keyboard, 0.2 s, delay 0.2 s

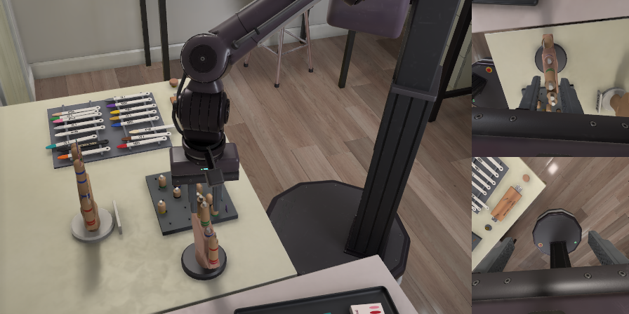R -33 483 1324, 0 100 0, 37 0 93, 110. L -35 667 636, 0 100 0, -99 0 -14, 28. Base. Camera 1626, 2 66 75, 100 -3 0

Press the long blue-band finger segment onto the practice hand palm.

L> a4 r8 w18 q3 x4
